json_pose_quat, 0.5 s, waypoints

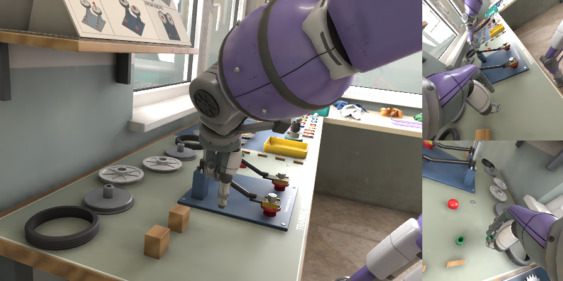R 521 -308 36, 0 0 -100, 51 86 0, 8, tips 15 34 125, 24 58 126, 6 56 125, -10 42 59. L 365 229 101, 0 0 -100, -25 97 0, 17, tips 16 -24 124, 15 -70 126, 6 -43 74, -10 -40 66. Base. Camera 231 756 349, 29 -92 -27, -94 -33 10
{"right": {"position": [0.521, -0.308, 0.036], "rotation": [0.002, 0.262, 0.965, 0.001], "gripper": 0.008, "thumb": [0.015, 0.034, 0.125], "index": [0.024, 0.058, 0.126], "middle": [0.006, 0.056, 0.125], "ring": [-0.010, 0.042, 0.059]}, "left": {"position": [0.365, 0.229, 0.101], "rotation": [0.001, 0.127, -0.992, 0.002], "gripper": 0.017, "thumb": [0.016, -0.024, 0.124], "index": [0.015, -0.070, 0.126], "middle": [0.006, -0.043, 0.074], "ring": [-0.010, -0.040, 0.066]}, "base": [0.000, 0.000, 0.000]}

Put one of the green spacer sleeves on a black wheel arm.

{"right": {"position": [0.510, -0.241, 0.098], "gripper": 0.000, "thumb": [0.016, 0.047, 0.121], "index": [0.022, 0.049, 0.123], "middle": [0.006, 0.051, 0.122], "ring": [-0.010, 0.042, 0.056]}, "left": {"position": [0.366, 0.229, 0.101], "index": [0.015, -0.069, 0.126]}}
